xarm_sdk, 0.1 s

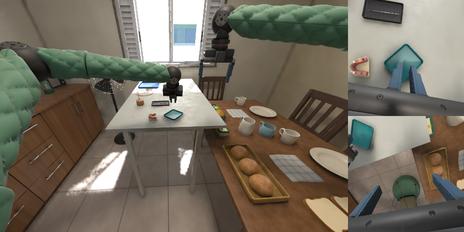R 696 -155 296, 0 0 -100, 0 -100 0, 110. L 840 36 127, 50 1 -86, 0 -100 -1, 16. Camera 153 3 429, 85 4 -52, 4 -100 0
right.set_servo_cartesian([696.4, -155.0, 296.5, 180.0, 0.1, 0.0])
right.set_gripper_position(850)
left.set_servo_cartesian([840.0, 35.8, 127.0, -179.6, -30.1, -0.1])
left.set_gripper_position(122)

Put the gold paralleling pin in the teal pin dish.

finish()
